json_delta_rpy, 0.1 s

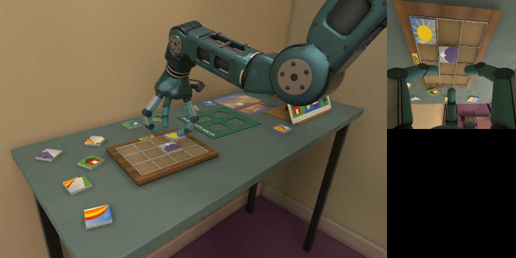R 553 29 75, 0 19 -98, -85 52 10, 56, tips 0 -36 142, 32 18 143, -31 18 142. Base. Camera 47 430 376, 65 -64 -42, -69 -73 4

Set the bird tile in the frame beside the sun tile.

{"arm": {"index": {"index_x": -0.6, "index_y": -0.3, "index_z": -1.1}}}
